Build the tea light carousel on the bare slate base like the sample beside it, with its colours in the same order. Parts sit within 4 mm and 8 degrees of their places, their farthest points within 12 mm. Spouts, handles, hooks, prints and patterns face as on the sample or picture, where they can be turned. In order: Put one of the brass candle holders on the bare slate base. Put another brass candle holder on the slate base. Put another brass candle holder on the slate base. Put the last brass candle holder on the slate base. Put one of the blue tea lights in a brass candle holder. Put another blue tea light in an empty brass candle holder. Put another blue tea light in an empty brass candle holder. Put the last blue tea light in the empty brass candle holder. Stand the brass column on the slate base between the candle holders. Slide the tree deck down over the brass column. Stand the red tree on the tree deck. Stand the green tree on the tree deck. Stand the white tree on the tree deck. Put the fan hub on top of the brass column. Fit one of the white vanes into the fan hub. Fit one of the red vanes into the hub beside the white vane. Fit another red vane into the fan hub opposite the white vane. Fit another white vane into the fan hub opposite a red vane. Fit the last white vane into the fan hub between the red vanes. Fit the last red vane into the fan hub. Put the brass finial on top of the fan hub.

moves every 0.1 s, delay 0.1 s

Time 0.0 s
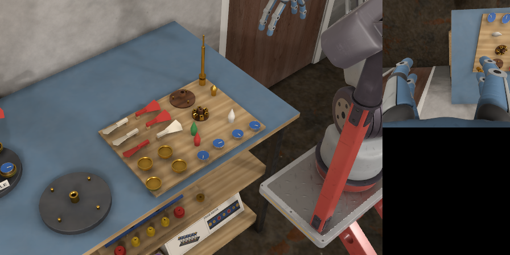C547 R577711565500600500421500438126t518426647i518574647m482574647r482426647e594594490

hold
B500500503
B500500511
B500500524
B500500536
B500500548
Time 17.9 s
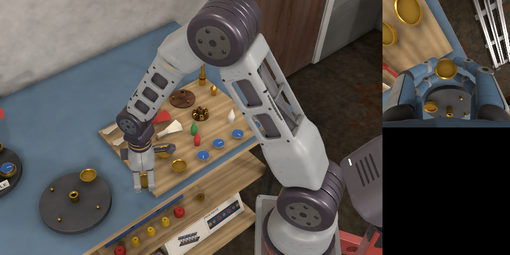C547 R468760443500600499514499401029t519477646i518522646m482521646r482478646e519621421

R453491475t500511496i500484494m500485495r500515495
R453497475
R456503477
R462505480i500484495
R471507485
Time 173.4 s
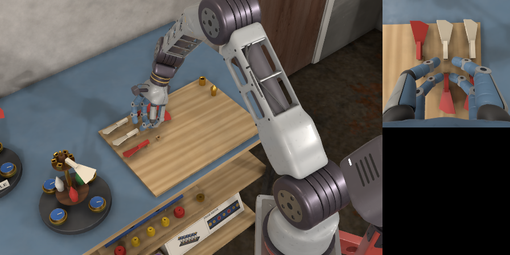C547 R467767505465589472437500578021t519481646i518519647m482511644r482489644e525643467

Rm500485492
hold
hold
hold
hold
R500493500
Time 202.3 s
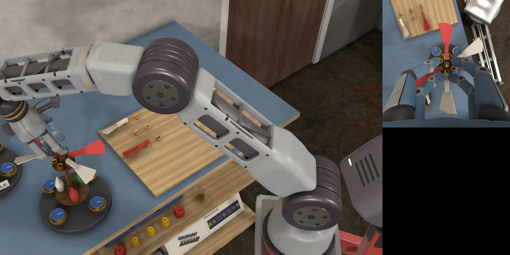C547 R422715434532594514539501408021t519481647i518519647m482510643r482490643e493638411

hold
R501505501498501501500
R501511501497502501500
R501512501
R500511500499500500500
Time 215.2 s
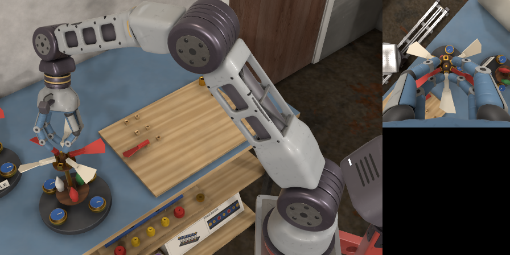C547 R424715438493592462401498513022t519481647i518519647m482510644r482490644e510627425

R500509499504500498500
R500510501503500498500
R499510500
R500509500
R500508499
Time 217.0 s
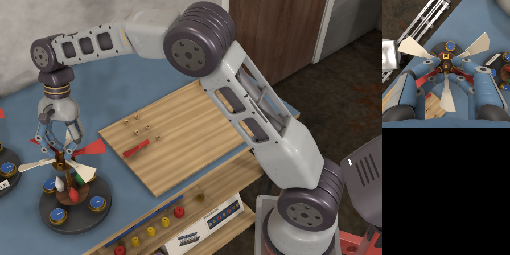C547 R424721438495594466401499513022t519481647i518519647m482511644r482490643e508628425

Rm500507498r500493498
Rm500504501r500494501
Rm500499503r500500503
Rm500496502r500504502
Rm500495502r500505502
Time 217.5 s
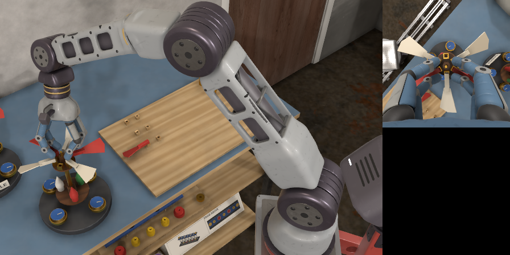C547 R424721438495594466401499513022t519481647i518519647m482517644r482482644e508628425

Rm500498502r500502502
Rm500500502
hold
hold
R500495500499500500500
R500491499498500501500
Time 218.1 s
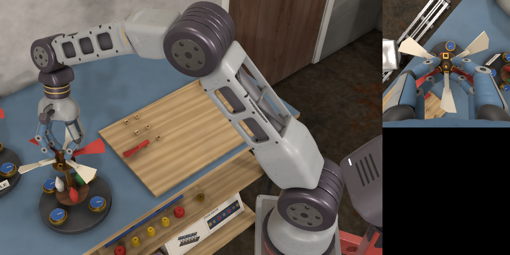C547 R424721437495594465401499513022t519480647i518519647m482515647r482485646e509628425

R499489499497500501500r500501501
R499490499497500500500
hold
R500497501499500500500
R500500501
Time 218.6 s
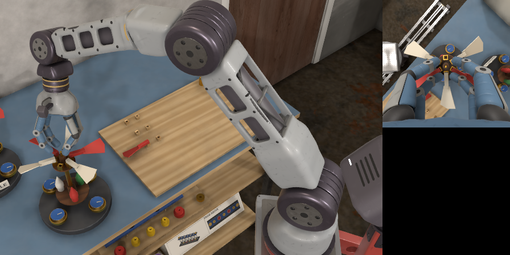C547 R424717437494592462401499513022t519481647i518519647m482515647r482486647e509628425

hold
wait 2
Rt500503500i500498500m500498500r500503500
Rt500506500i500494500m500495500r500506500
Rm500495500
Rt500506500i500494500m500495500r500506500
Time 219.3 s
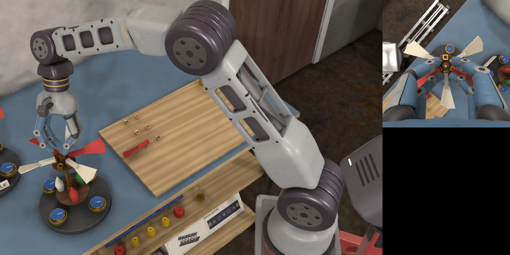C547 R424717437494592462401499513013t519485647i518515647m482511647r482490647e509628425

Rt500506500i500494500m500495500r500506500
Rt500506500i500494500m500495500
Rt500506500i500494500m500495500
Rt500503499m500498499
R500501500t500508496i500488494m500486494r500514493
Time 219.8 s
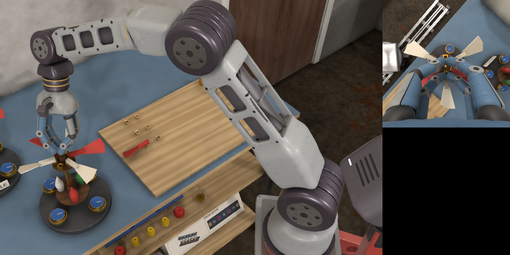C547 R424717437494592462401499513000t519493647i518507647m482507648r482493648e509628425

R500504500t500518490i500474484m500472484r500528483
R500507499t500521488i500470481m500468480r500532479
R500509499t500514493i500480489m500478488r500522487
R500512498t500506497i500491495m500488494r500511494
Rt500501499i500498499m500496498r500504498
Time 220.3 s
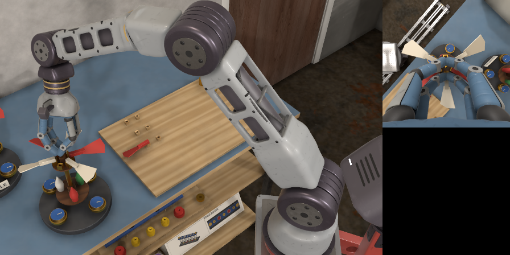C547 R423719437494592462401499514000t519495646i518506646m482505646r482495646e509628425

Rt500500499r500504498
Rm500497499r500503499
Rm500497499r500503499
hold
R500503499t500501500i500498499m500499500r500501500
R500496499t500495500i500505500m500507501r500493501
R505488503499502500500t500488500i500512500m500515501r500485501
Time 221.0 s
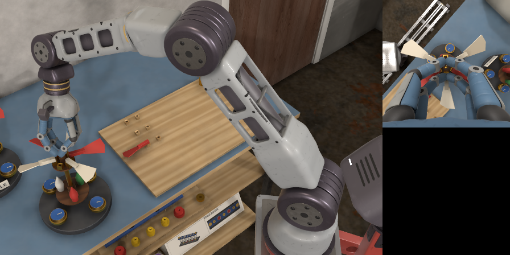C547 R423719437494592462401499514000t519492646i518507646m482508646r482493646e509628425

R513479512500506500500t500487501i500513501m500516501r500483501
R522479524500511500500t500492501m500511501r500488501
R530486532501515499500m500504500r500495500
R534497537501517499500
R535508538501517500500m500499500r500501500
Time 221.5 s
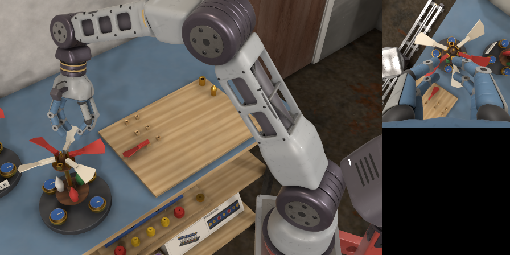C547 R435711449487593465405499533023t519480647i518520647m482522647r482478646e520622427

R534519537501517500500m500499500
R533525535501516499500r500502500
R530530533501515499500i500499500m500499500
R529533532502514499500t500501500m500499500
R528535530502514499500m500499500
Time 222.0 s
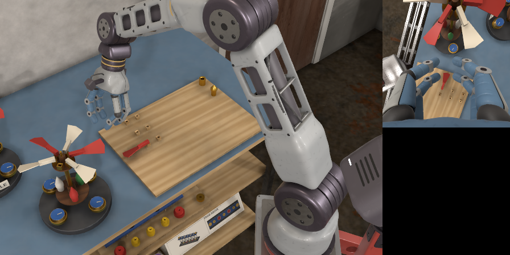C547 R450724467478593471418499557023t519480647i518519647m482521647r482480646e528620433

R526538528501513499500m500498500r500501500
R523541526501512499500
R522542524501511499500m500499500
R520542522501510499500
R517539520501509500500
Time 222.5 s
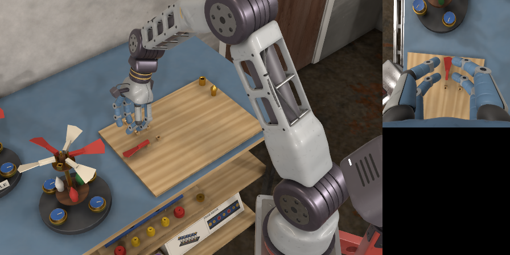C547 R462745481474594477432500573022t519481647i518519647m482519646r482480646e528624443

R514532515501507500500
R510522510501505499500
R505512506
R502506503500501500500
hold
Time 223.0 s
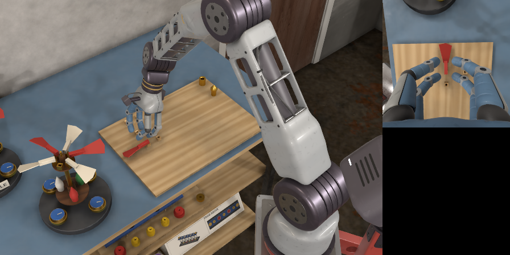C547 R467755486473594479438499578022t519481647i518519647m482519646r482481646e527628449

hold
hold
R500506499
R500513499
R500520499500500499500
R500523499
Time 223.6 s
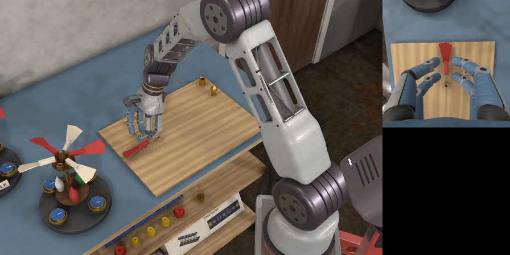C547 R467759486473594479438499578022t519481647i518519647m482519646r482481646e525630451

R500521499
R501516500
R500508501
R500503501
R500500500
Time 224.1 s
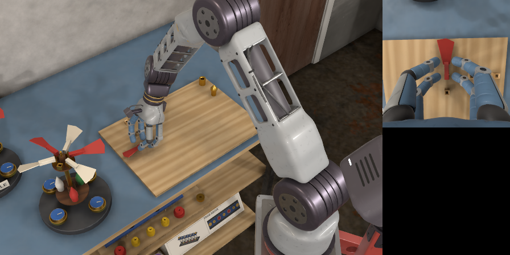C547 R467767486474594479438500578022t519481647i518519647m482519646r482481646e522634454

hold
hold
Rm500485496r500514496
Rm500484494r500516494
Rm500484494r500516494
Rm500485493r500515493
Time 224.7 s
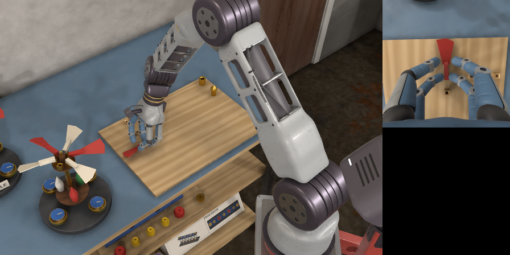C547 R467767486474594479438500578022t519481647i518519647m482511644r482489644e522634454

Rm500485492r500515492
hold
Rr500515493
hold
Rm500485493
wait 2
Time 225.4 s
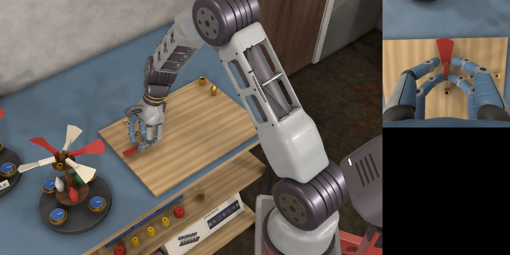C547 R467767486474594479438500578022t519481647i518519647m482510644r482489643e522634454

R500494500
R500486500
R498477498
R496470495500498500500
R493461491500497500500
R491453489500496500500
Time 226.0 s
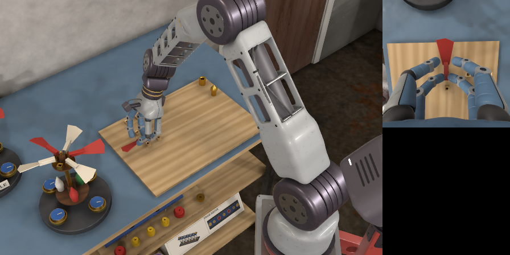C547 R466757484474594479437500577022t519481647i518519647m482510644r482489643e526628448

R490448487500495500500
R490447486499495500500
R489447486499495501500
R488449485499494501500
R486450482500493500500
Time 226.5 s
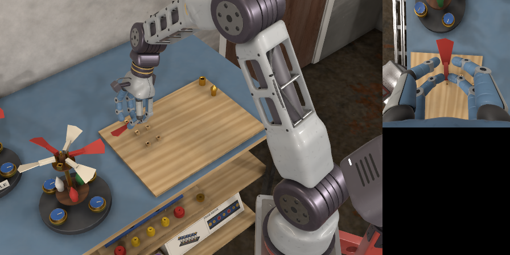C547 R461730477475594477430499572022t519481647i518519647m482510644r482489643e533618435

R483453478500492500500
R479458472499490501500
R476463468499489501500
R472470464499488500500
R470476461499487500500
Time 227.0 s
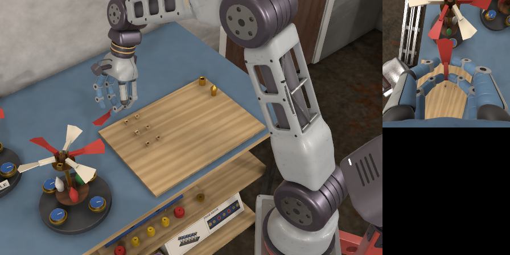C547 R451708464479594473420499559022t519481647i518519647m482510644r482489643e533615426

R468484459499486501500
R468488457499486501500
R467493457499486501500
R466497457499485501500
R467503457498484501500
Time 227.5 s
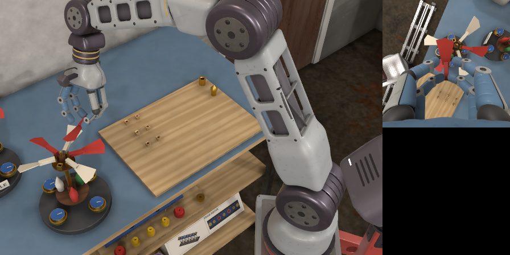C547 R435701442485593468408499538022t519481647i518519647m482510644r482489643e524618421

R468511459498484501500
R476523469499486501500
R485532480499489501500
R492529490499492501500
R496521495
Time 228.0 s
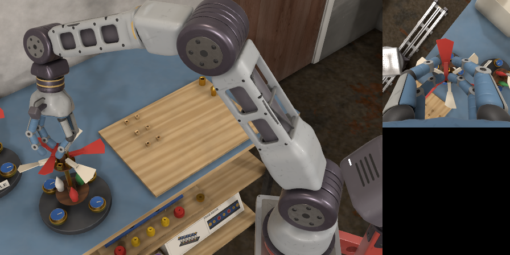C547 R423711426493593463401498515022t519481647i518519647m482510644r482489643e512624419

R499510498500498500500
R500504500500499500500
hold
hold
hold
